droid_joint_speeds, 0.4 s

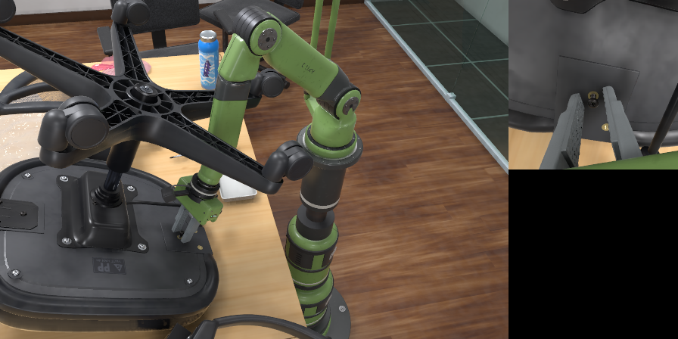R joints -22 41 126 12 -17 167, 400 153 91, 43 14 -89, 50 -86 11, 26. Camera 390 830 957, -16 -70 -70, -98 20 3

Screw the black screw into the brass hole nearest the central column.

[-0.03, -0.32, 0.27, 0.03, -0.03, -0.08, 0.75]
